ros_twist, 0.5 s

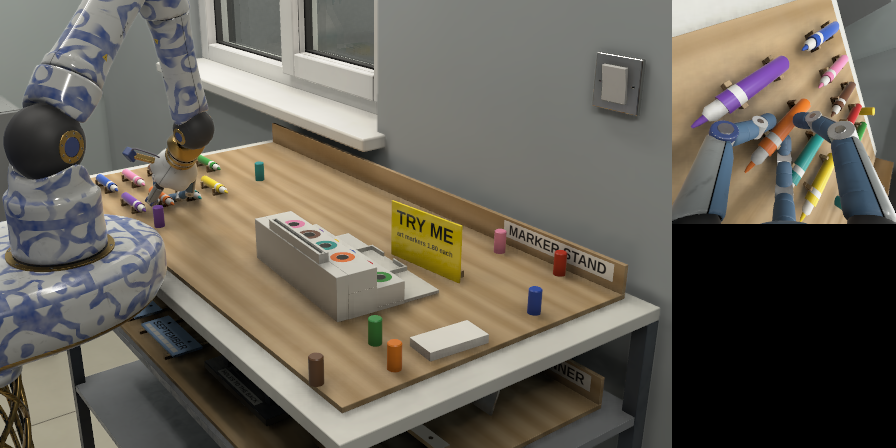R 370 341 30, 0 71 -71, 87 35 36, 22, tips 0 -19 147, 18 10 147, -16 9 147. Base. Camera -270 -1221 612, 53 77 -37, 82 -57 -2

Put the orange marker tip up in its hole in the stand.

twist: {linear: {x: 0.000, y: 0.000, z: 0.000}, angular: {x: 0.00, y: 0.00, z: 0.00}}
gripper: {position: 0.004}
thumb: {thumb_x: 0.000, thumb_y: 0.026, thumb_z: -0.011}
index: {index_x: -0.028, index_y: -0.017, index_z: -0.017}
middle: {middle_x: 0.022, middle_y: -0.014, middle_z: -0.016}
cmd_vel: {linear: {x: 0.000, y: 0.000}, angular: {z: 0.000}}
